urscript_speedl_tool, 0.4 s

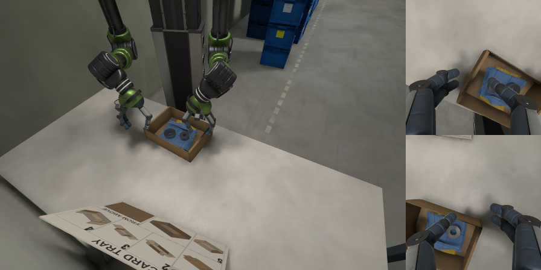R -271 531 514, -4 97 -24, -99 0 14, 60, tips 0 -39 146, 12 38 146, -12 38 147. L -23 541 496, -2 99 -14, -99 0 14, 51, tips 0 35 146, 12 -33 146, -12 -33 147. Base. Camera 693, -1 76 66, 100 2 0

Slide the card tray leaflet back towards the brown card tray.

speedl(in_tool([0.058, 0.054, 0.016, 0.19, 0.20, -0.12]), a=5) # right
rq_move(132) # right
set_thumb([0.000, 0.000, 0.000]) # right
set_index([0.000, 0.000, 0.000]) # right
set_middle([0.000, 0.000, 0.000]) # right
speedl(in_tool([0.000, 0.000, 0.000, 0.00, 0.00, 0.00]), a=5) # left
rq_move(152) # left
set_thumb([0.000, 0.000, 0.000]) # left
set_index([0.000, 0.000, 0.000]) # left
set_middle([0.000, 0.000, 0.000]) # left
set_base([0.000, 0.000, 0.000])
